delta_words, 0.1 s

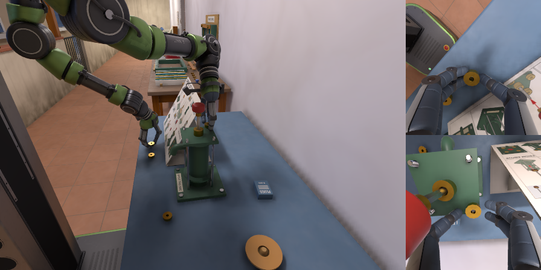R 24 311 644, 0 100 -1, -19 1 98, 40, tips 0 -29 145, 12 29 147, -12 28 146. L -235 517 843, -1 100 0, 64 0 77, 18, tips 0 17 143, 12 -17 146, -12 -18 146. Base. Camera 1259, 1 49 87, 100 -1 0

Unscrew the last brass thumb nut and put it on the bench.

R left 1 near 1 cw 1 open 1t500499499i500500500m500501500 L left 1 down 4 near 1 tipaway 0 close 15t500472485i500525489m500526488 B500500500
